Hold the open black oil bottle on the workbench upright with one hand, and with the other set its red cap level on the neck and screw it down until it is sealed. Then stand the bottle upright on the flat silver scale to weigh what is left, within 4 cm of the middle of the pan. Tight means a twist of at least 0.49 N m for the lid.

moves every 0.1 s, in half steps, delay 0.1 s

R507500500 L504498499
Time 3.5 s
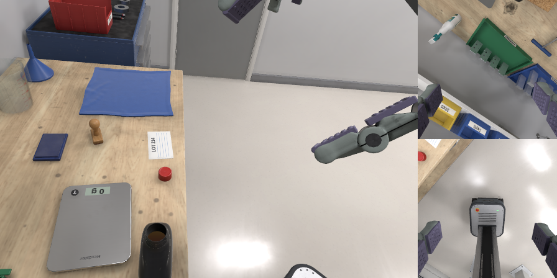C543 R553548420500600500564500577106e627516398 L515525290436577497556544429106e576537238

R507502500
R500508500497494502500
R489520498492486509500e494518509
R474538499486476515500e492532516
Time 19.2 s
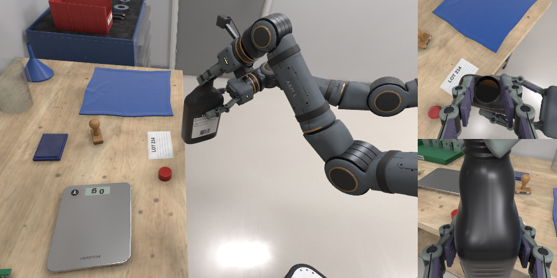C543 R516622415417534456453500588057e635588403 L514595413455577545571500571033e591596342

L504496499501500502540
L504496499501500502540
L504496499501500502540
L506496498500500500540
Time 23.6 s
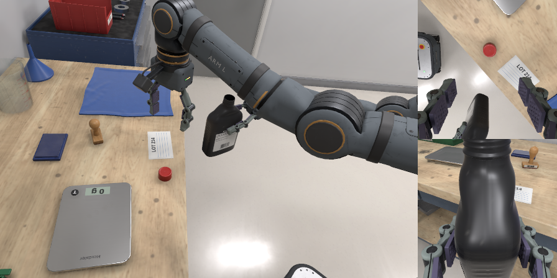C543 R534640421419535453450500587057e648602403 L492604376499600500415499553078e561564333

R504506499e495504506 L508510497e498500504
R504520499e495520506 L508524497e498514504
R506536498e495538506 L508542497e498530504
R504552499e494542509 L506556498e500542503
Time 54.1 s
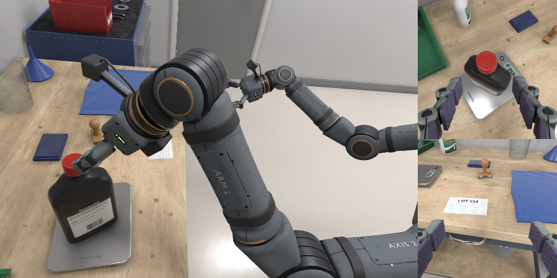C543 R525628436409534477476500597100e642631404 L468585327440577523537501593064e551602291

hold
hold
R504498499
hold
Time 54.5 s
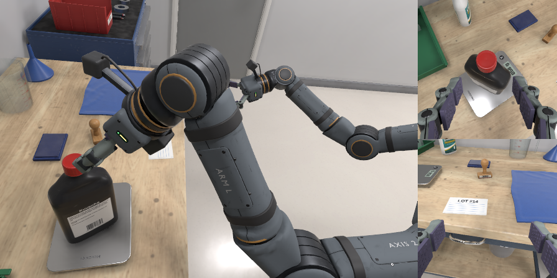C543 R525628436409534477476500597100e642631404 L469585327440577523537501593064e551602292

hold
hold
hold
hold
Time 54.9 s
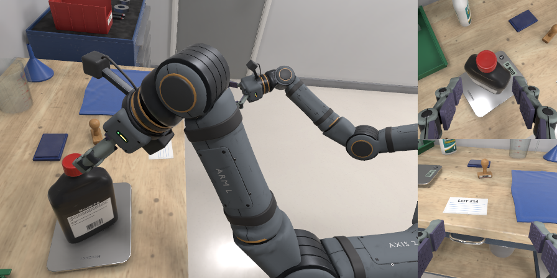C543 R525628436409534477476500597100e642631404 L469585327440577523537501593064e551602292

hold
hold
hold
hold
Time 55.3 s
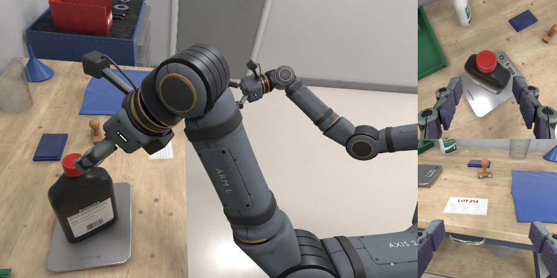C543 R525628436409534477476500597100e642631404 L469585327440577523537501593064e551602292

done
